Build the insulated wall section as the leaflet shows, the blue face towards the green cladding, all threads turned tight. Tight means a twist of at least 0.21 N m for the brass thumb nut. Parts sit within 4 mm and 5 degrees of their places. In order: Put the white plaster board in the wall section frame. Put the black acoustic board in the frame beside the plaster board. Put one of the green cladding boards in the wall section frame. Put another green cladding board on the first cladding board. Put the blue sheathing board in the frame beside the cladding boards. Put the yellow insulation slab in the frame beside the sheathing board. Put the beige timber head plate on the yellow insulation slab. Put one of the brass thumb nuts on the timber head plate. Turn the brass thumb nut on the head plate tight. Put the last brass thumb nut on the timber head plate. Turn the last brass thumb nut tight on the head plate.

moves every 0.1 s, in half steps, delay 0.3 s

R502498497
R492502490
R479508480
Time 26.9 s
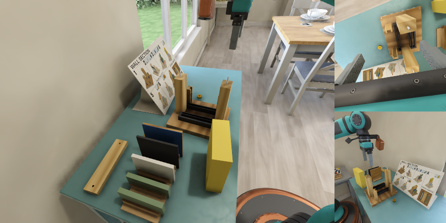C542 R557556397500600500457500410110

R458520462
R438530445500498500460
R420540431500496500460
R411546423500496500460
R406550420502496501463
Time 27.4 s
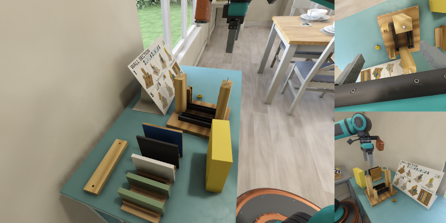C542 R551559392500600500458500409089

R404550416
R403550418501498503500
R403550418499498502500
R403550418499496502500
R403550418
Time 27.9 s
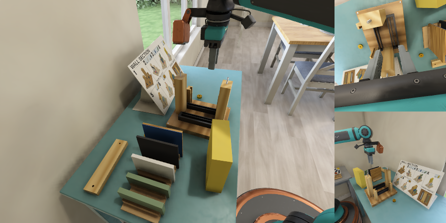C542 R531570375501600501460501408033

R403550418
R403550418499498502500
R403550418499496502500
R403550418
R403552418
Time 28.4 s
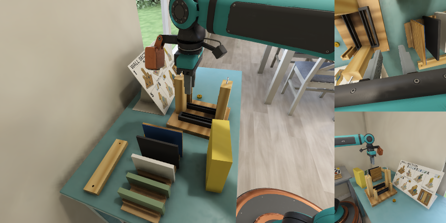C542 R510582358501600500462501408033

R405550419499498502500
R403550421
R405550419499496502500
R403550421
R409548424499496502500
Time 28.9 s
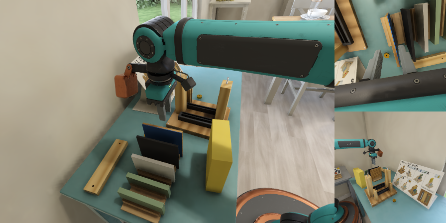C542 R489593341501600500464501407033

R422540437
R443530452
R464518470
hold
hold
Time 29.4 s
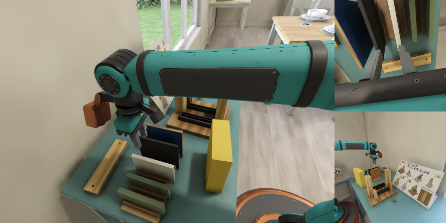C542 R471603326501600500466501406033

R501498498
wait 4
R503496499
hold
hold
hold
R503514499
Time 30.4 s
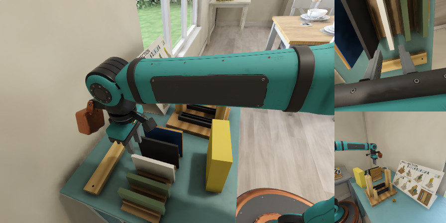C542 R468604324500600500466500406033

R504532500
R504556500500498500500
R503570502
R503572499
R503566499
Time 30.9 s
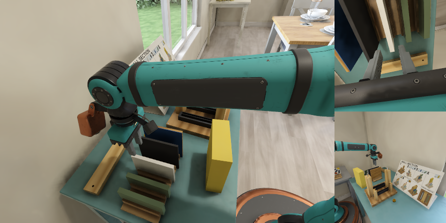C542 R469608325500600500466500406033

R503554499
R502542501
R502524501
hold
hold
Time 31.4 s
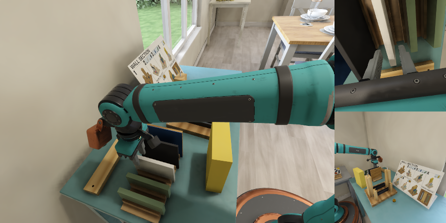C542 R469622325500600500467500406033

R503498499499500502467
hold
hold
hold
hold
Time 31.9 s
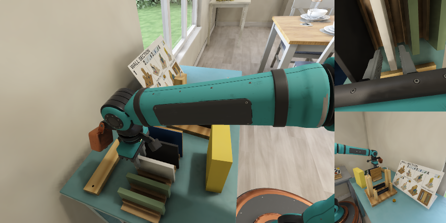C542 R469624325500600500467499406033

hold
R501498498
hold
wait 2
R503482499
R503462499
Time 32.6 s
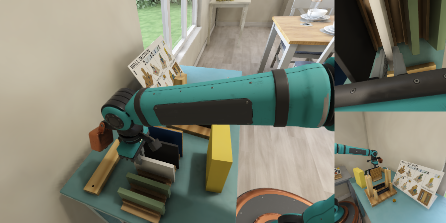C542 R469624325500600500467500406012

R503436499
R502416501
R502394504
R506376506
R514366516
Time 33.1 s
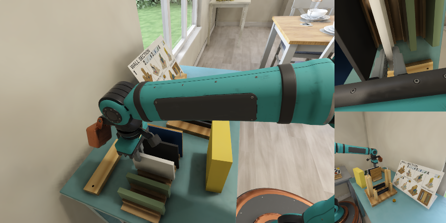C542 R469615325499600500467499406012

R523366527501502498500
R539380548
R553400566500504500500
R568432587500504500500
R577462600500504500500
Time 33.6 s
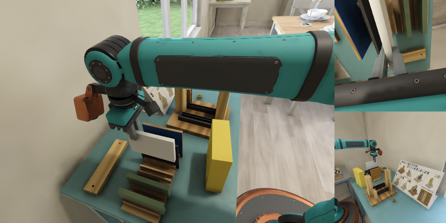C542 R472589329500600500466500406012

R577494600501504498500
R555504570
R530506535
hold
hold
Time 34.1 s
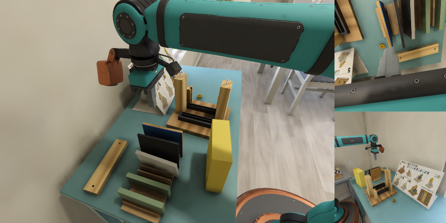C542 R486581348500600499463499407000

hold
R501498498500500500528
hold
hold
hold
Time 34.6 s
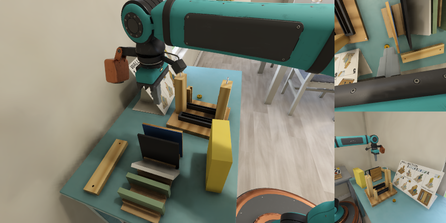C542 R487581349500600500463500407008

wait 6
R497502486503500499500
R488506474508500498500
R478514453515500495500
R467520439521498492500
R461526426525498490500
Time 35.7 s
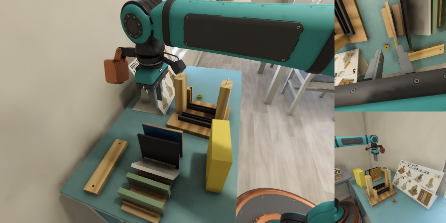C542 R487582348501600501463501407028

R457528419528498489500
R455528417530498490500
R455528417529498492500
R455528417529498492500
R457532419528498489500
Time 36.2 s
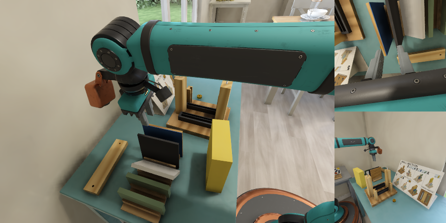C542 R478587333508598519465521409028

R460544428528498489500
R467558439531498489500
R481576459530498490500
R490588478528498489500
R497590493524500492500
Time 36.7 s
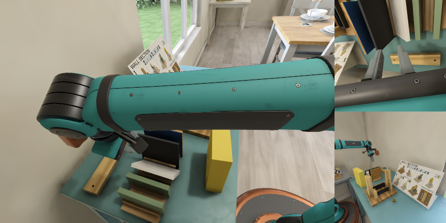C542 R469596317515590540469543415028

R502582501521500492500
R503562502515500495500
R503544502509498496500
R503522502
R503508502503500499500
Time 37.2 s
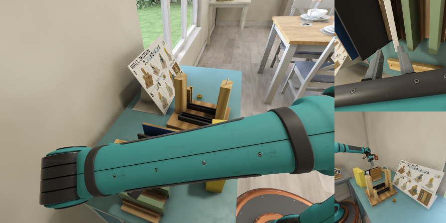C542 R467614314520580556473560425028

hold
hold
hold
hold
R502498501
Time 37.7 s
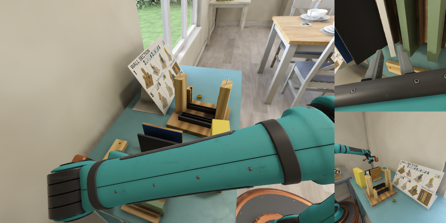C542 R467617314521579558473562426028

hold
R502498504
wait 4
R505508508
R508520517
R512534526
R513542532498500499500
